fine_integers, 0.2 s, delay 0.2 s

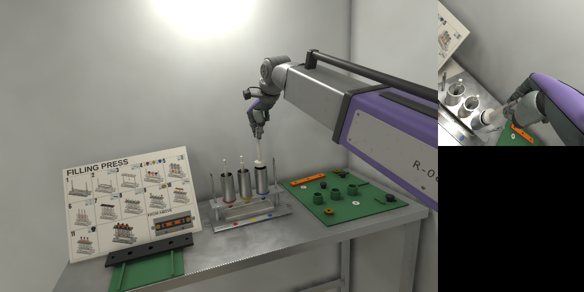R 754 132 1149, 0 0 -100, 98 17 0, 0, tips 16 41 121, 16 62 122, 7 32 70, -8 29 64, -17 31 57. Base. Camera 8 356 1366, 95 -12 -29, -16 -98 -14
75387,13167,114923,-20196,-24052,-37,0,1565,4087,12130,1644,6192,12222,729,3245,6977,-752,2858,6412,-1701,3083,5677,0,0,0

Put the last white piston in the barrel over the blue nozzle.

75336,13149,112601,-20195,-24054,-34,0,1809,5688,11375,1881,4535,11724,728,3233,6931,-771,2869,6260,-1653,3086,5748,-5,-9,0
